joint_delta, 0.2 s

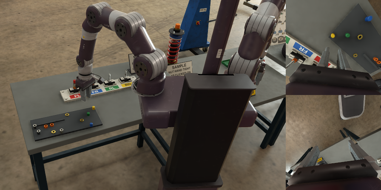R joints 40 17 21 127 0 14 -40, 269 -365 229, 0 0 -100, 0 100 0, 94. L joints 43 45 35 85 1 14 6, 339 447 78, 1 0 -100, -77 64 -1, 27. Torso joints 889. Base. Camera -859 378 1013, 78 -15 -60, -12 -99 9

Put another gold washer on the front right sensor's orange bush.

R499500500500499500501500 L562490532533489447449500 B500500500
